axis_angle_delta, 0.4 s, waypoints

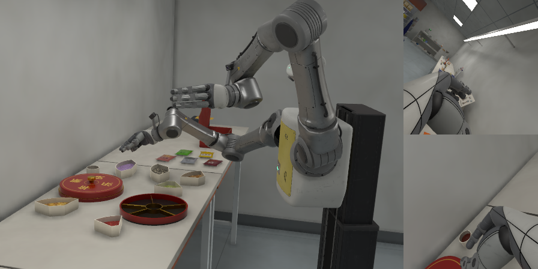R 710 -441 146, 79 34 -52, 32 -94 -13, 7, tips 16 32 134, 17 64 135, 7 47 80, -11 43 71. L 490 224 479, 99 -2 -13, -4 -99 -14, 104, tips 9 10 133, 25 -112 135, 6 -113 135, -11 -113 131. Base. Camera 487 1536 670, -5 -97 -22, -100 4 4

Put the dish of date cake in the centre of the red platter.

right position: 6.9 -5.1 -3.2; rotation: -0.19 0.37 -0.91 20.1; gripper: 0.3; thumb: 0.0 0.4 -0.1; index: 0.0 -0.3 -0.1; middle: 0.0 0.0 0.1; ring: 0.0 0.0 0.1
left position: 0.0 0.0 0.0; rotation: -0.64 -0.63 -0.45 0.1
base: 0.0 0.0 0.0
